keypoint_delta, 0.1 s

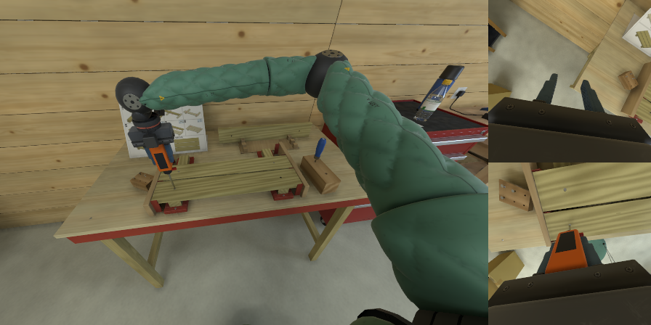R -272 341 432, 0 100 2, 97 -1 24, 42. L -715 249 250, -25 84 48, 88 -1 48, 46. Base. Head -9 39. Camera 553, 0 63 77, 100 0 0

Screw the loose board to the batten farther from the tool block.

R501510500508499504490500497 L500500500 B500500500
